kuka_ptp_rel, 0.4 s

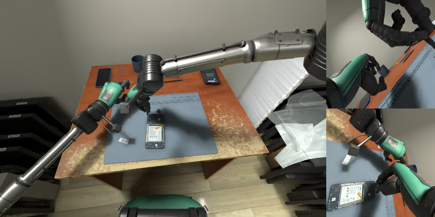R joints 107 17 -111 102 70 -53 34, 459 68 845, 3 -25 -97, 55 81 -20, 0, tips 16 37 125, 21 49 123, 4 52 123, -9 33 67, -19 34 62. L joints 9 39 -22 106 -19 -3 46, 574 161 825, 74 -24 -63, -53 37 -76, 11, tips 17 -29 106, 18 -65 108, 7 -44 74, -10 -40 66, -21 -39 60. Torso joints 218. Base. Head 0 44. Camera 147 0 1259, 60 0 -80, 0 -100 0

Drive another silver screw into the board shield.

R: PTP_REL {A1 0.68, A2 -2.55, A3 0.04, A4 -0.32, A5 -2.94, A6 -6.77, A7 17.18}
L: PTP_REL {A1 0.08, A2 0.35, A3 0.02, A4 0.48, A5 0.17, A6 -0.31, A7 0.13}
L: GRIP(11.1)
SET_torso({t1 -2.1})
